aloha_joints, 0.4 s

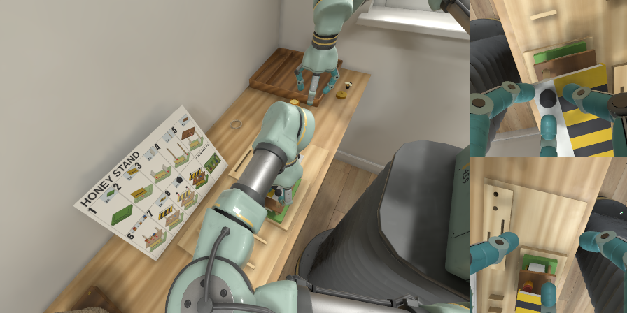R joints 116 45 -108 109 -105 102 45, 465 -230 282, 0 0 -100, -96 28 0, 69, tips 0 -42 147, 37 22 146, -37 21 147. L joints 91 29 -86 117 -126 114 67, 419 93 210, 0 0 -100, 95 30 0, 33, tips 0 25 147, 21 -12 147, -21 -12 146. Torso joints 360. Base. Camera 328 350 728, 39 -46 -80, -84 -54 -10
[1.583, 0.514, -1.500, 2.046, -2.192, 1.998, 1.178, 0.24, 0.000, 0.025, 0.147, 0.021, -0.012, 0.147, -0.021, -0.012, 0.146, 2.025, 0.785, -1.893, 1.896, -1.829, 1.782, 0.779, 0.49, 0.000, -0.042, 0.147, 0.037, 0.022, 0.146, -0.037, 0.021, 0.147, 0.360, 0.000, 0.000, 0.000]

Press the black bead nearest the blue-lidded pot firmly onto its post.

[1.572, 0.514, -1.505, 2.047, -2.202, 1.990, 1.181, 0.18, 0.000, 0.020, 0.147, 0.017, -0.010, 0.147, -0.018, -0.010, 0.146, 2.025, 0.785, -1.893, 1.896, -1.829, 1.782, 0.779, 0.49, 0.000, -0.043, 0.147, 0.038, 0.022, 0.146, -0.037, 0.021, 0.147, 0.360, 0.000, 0.000, 0.000]
